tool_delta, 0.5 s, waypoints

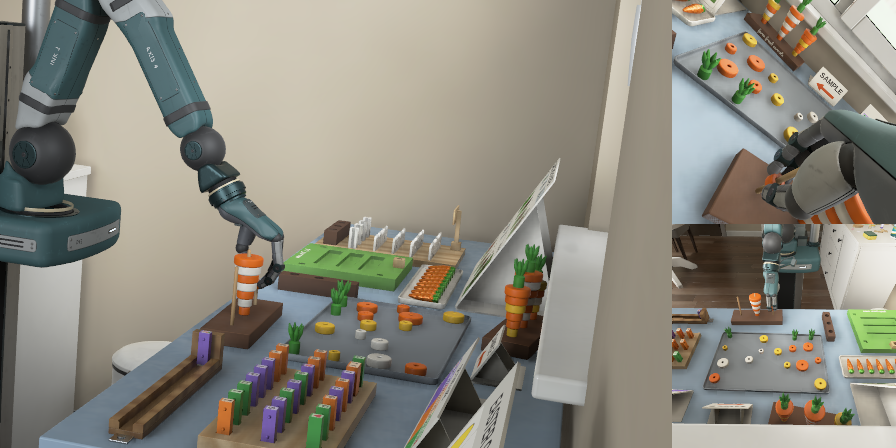R -91 446 1850, -1 100 0, 94 1 -34, 9, tips 16 35 124, 24 57 125, 6 60 125. Base. Camera 515, 2 18 98, 100 -10 0

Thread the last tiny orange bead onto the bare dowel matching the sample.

R499500526499500500491t500508498i499497499m500495498
